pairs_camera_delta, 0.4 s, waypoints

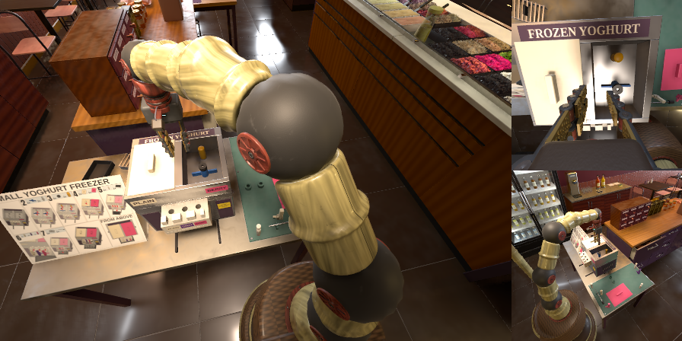R -247 -75 701, -1 58 81, 98 -16 13, 36. Base. Camera 887, 0 -58 -81

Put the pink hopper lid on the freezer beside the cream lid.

position x=+150 y=-10 z=+36 rotation rx=-0.1 ry=+0.2 rz=-0.7 | base forward=+0 left=+0 turn_left=+0.0
